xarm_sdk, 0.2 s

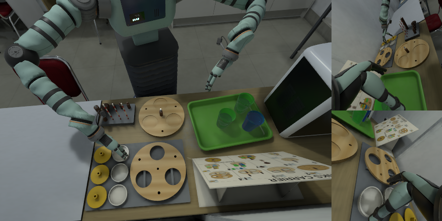R 533 -300 77, 0 0 -100, 83 55 0, 81, tips 13 -10 103, 18 89 104, 3 90 105. L 432 197 204, 0 0 -100, -49 87 0, 81, tips 13 10 103, 18 -89 104, 3 -89 105. Base. Camera 829 -149 756, -51 14 -85, 33 94 -4
right.set_servo_cartesian([533.4, -300.3, 76.6, 180.0, 0.0, 123.5])
right.set_gripper_position(850)
right.move_thumb(12.7, -10.4, 103.3)
right.move_index(17.8, 89.0, 104.3)
right.move_middle(3.4, 89.7, 105.3)
left.set_servo_cartesian([432.5, 196.9, 203.8, 179.8, -0.1, -150.4])
left.set_gripper_position(850)
left.move_thumb(12.7, 10.3, 103.3)
left.move_index(17.8, -89.0, 104.3)
left.move_middle(3.4, -89.5, 105.3)
base.move(0.0, 0.0, 0.0)

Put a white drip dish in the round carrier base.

right.set_servo_cartesian([533.3, -300.6, 55.6, 180.0, 0.0, 123.5])
right.move_thumb(12.6, -10.3, 103.3)
right.move_middle(3.4, 89.6, 105.3)
left.set_servo_cartesian([432.6, 196.6, 203.8, 179.8, -0.1, -150.4])
left.move_thumb(12.7, 10.2, 103.3)
base.move(0.0, -0.2, 0.0)
